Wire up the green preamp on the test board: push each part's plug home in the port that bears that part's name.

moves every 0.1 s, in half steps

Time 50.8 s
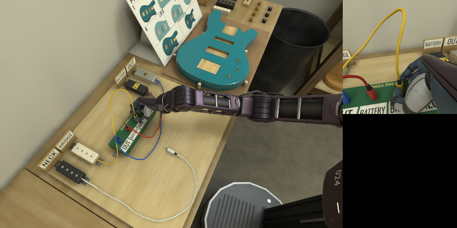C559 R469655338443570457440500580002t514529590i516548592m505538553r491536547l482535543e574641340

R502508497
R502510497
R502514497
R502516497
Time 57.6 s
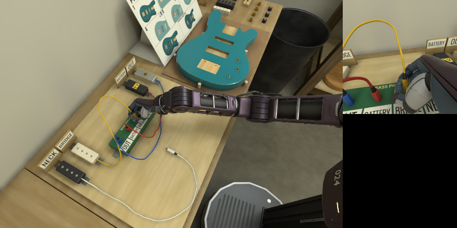C559 R467655337444571457440500580000t515535590i517543592m505537553r491536548l481535544e572640339

Rm500500501r500500501
Rm500500502l501499501
Rr500499502
Rl500500501
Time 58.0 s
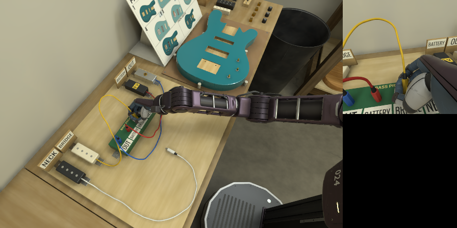C559 R467655337444571457440500580000t515535590i517543592m505537555r491535549l482534545e572640339

hold
Rm500500501
Rt500498500i500501499m500500502r500500501l500500501
Rt499486503i498514502m500499504r500499502l500500502
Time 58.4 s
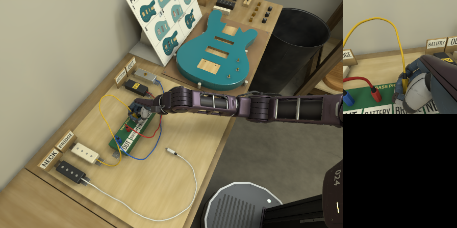C559 R467655337444571457440500580000t515534591i517544593m505537556r491535550l482534545e572640339

Rt498476503i497526502m500501504r500498503l501499504
Rt498477503i496526501m500500506r500498503
Rt499483501i497519499m500500505r500499503
Rt499492499i498507499m500499503l500500501
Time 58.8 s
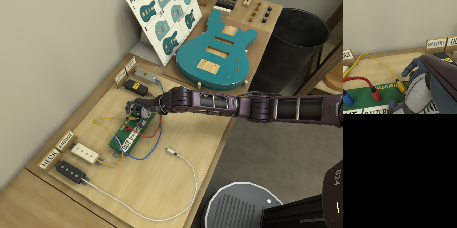C559 R467655337444571457440500580033t513509594i513572594m505537562r492533554l482533549e572640339

Ri500501499l500500501
Rr500501501
hold
R502498501
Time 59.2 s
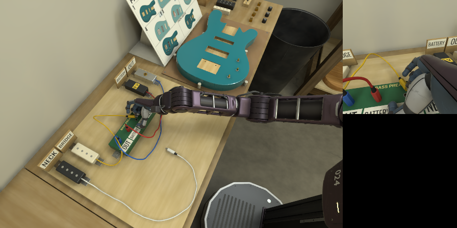C559 R467655337444571457440500580035t512507593i513572593m505537562r492534555l482533550e572640339

hold
R502498501
R502500501
hold
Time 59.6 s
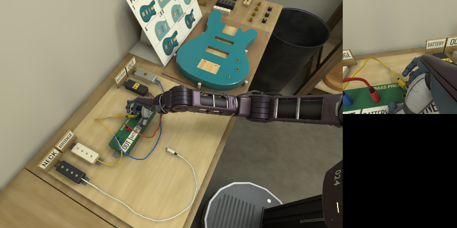C559 R467655338444571457440500580035t512507593i513572593m505537562r492534555l482533550e572640339

R502500501
R504498501
R504498501
R506498502
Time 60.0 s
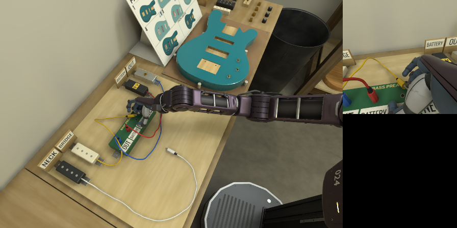C559 R468655338444571457440500580035t512507593i513572593m505537562r492534555l482533550e573640339

R505498503
R505498503
R507498504
R509498504
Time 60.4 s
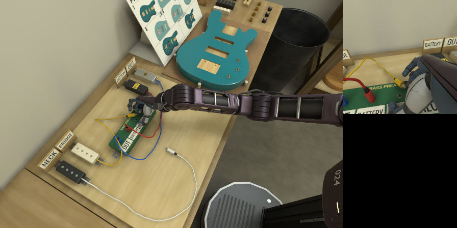C559 R469655340444571457440500580035t512507593i513572593m505537562r492534555l482533550e574640340

R513496506
R516494508
R519490511
R523488513
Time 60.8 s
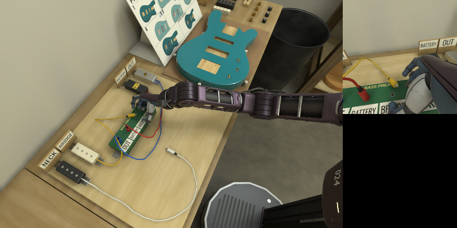C559 R472654342444571457440500580035t512507593i513572593m505537562r492534555l482533550e576641342

R524480511
R527474511
R524468507
R523468506
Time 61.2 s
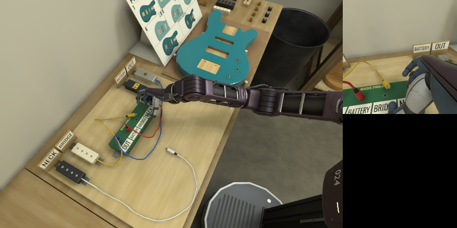C559 R476649344444571457440500580035t512507593i513572593m505537562r492534555l482533550e580640345

R517470504
R512476503
R507484500
hold
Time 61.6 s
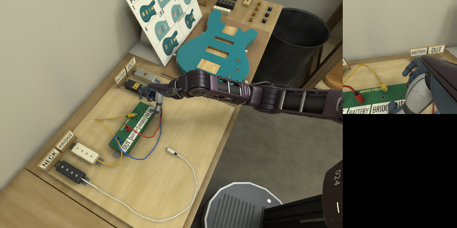C559 R479645345444571457440500580035t512507593i513572593m505537562r492534555l482533550e581639347

hold
hold
R495500497501506496500t501509498i501490498
R491500496501512488500t501513497i501488498
R483502493500522478500i501489499
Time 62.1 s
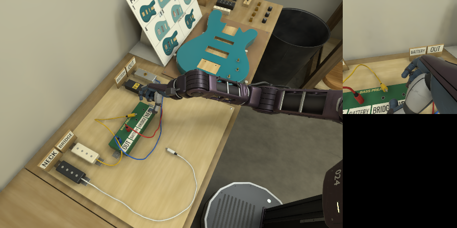C559 R478645345445573459443502582024t513514592i513564592m505537562r492534555l482533550e579639346

R478504493500530471500t501504499
R476502489501532469500i500496500e437466479
R477498487502526475500e447434522
R479498488501524477500t500501500i500498500e451390561
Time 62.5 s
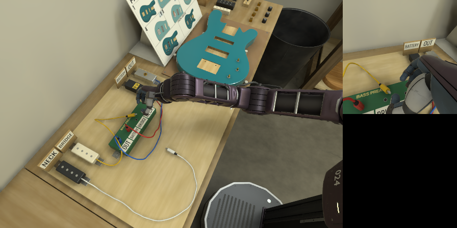C559 R473646343452582469460511591017t514518591i514558592m505537562r492534555l482533550e568632344

R483504496501526474500t500504500e445356564
R483508500500532468500t500502499i501497499e432348529
R481506499502536465500t500503500i500499500e422362484
R478506497501538462500t500502499i500497499e415386440
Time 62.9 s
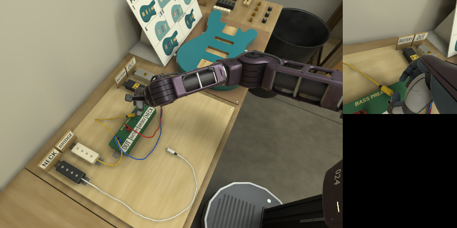C559 R470648343464591478482516597013t514521590i515556591m505537562r492534555l482533550e555605350

R477506494503536463500t500501500i499501500e416416407
R482512495501534467500i500501500e424450384
R487514494502526475500e443482384
R493514496500516486500e465502412
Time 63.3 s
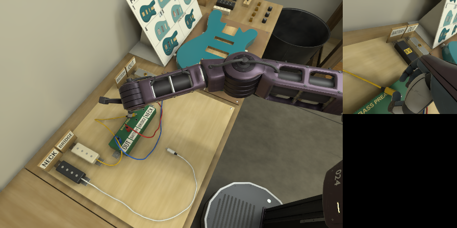C559 R466651343480597485508516598012t514522590i514556591m505537562r492534555l482533550e541593330

R499510497502508494500e480508448
hold
hold
hold
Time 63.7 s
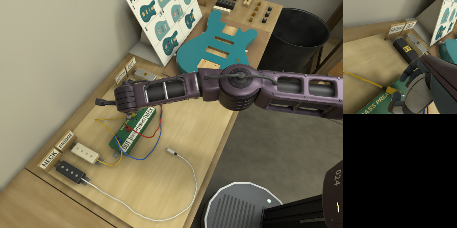C559 R466652343483598487512516598012t514522590i514556591m505537562r492534555l482533550e539594324

hold
R501506496502498501500
R499512494505498503500
R499520494508496506500
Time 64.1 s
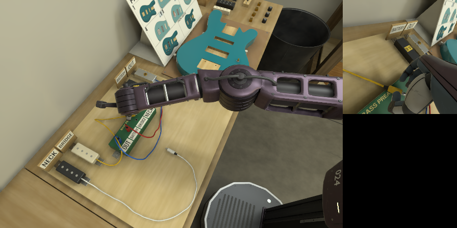C559 R466654342481598488511514598012t514522590i514556591m505537562r492534555l482533550e539595324

R499524494510496507500
R499524494507496504500
R498518496505498503500
R498514496
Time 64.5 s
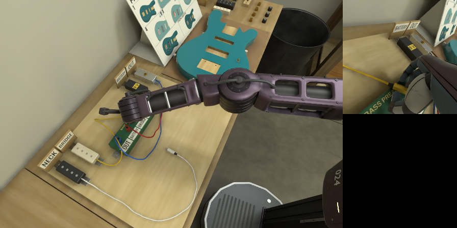C559 R465658342479597492508510599012t514522590i514556591m505537562r492534555l482533550e539598324

R498510496
R499504497
hold
hold
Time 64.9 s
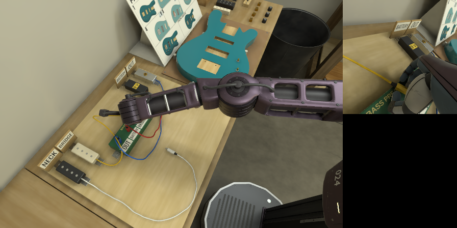C559 R465659342479597492508510599012t514522590i514556591m505537562r492534555l482533550e539599322

Rt500505500i500495500
hold
Rt501504500
Rt501502500i501495500
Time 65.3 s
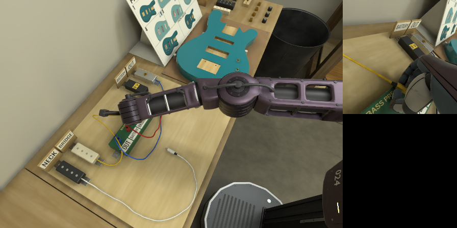C559 R465659342479597492508510599006t514526590i515552591m505536562r492534555l482533550e539599322

Ri501495500
Rt500497500
Rt500498500i500499500
Rt500503498i500497498m500500499
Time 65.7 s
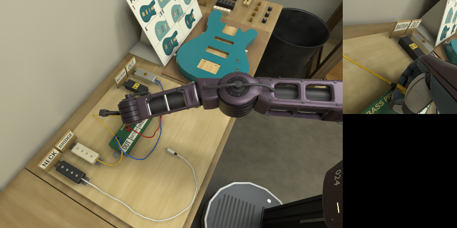C559 R465659342479597492508510599005t515525590i516548592m505536562r492534555l482533550e539599322

Rt501509497i501493496m500500497r500500498l500500498
Rt501511496i502491495
Rm500500497r500500497l501500498
Rt501509496i502491495m500500497l501500498
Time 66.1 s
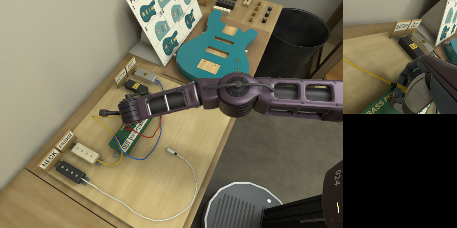C559 R465659342479597492508510599001t515528590i518547591m505537559r492534553l482533548e539599322

Rt501509496r500500498
Rm500500497r500500498l500500498
Rt502509496r500500498l500500498
hold
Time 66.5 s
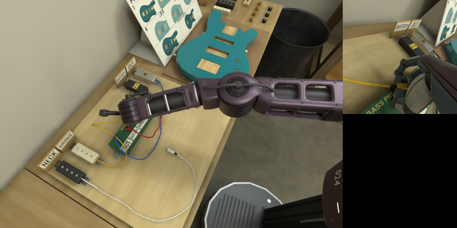C559 R465659342479597492508510599000t513528590i522545590m505537556r492534550l482533546e539599322

Rt504509496i495492496m500500498r500500498l500500498
hold
hold
Rt505510495i496491494m500501498r500501499l500501499
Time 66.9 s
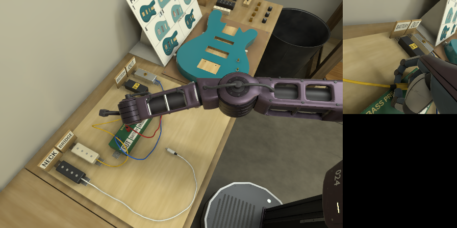C559 R465659342479597492508510599000t513528590i522545591m505537554r492533549l482533544e539599322

hold
hold
Ri502492496r500501499l500501499
hold
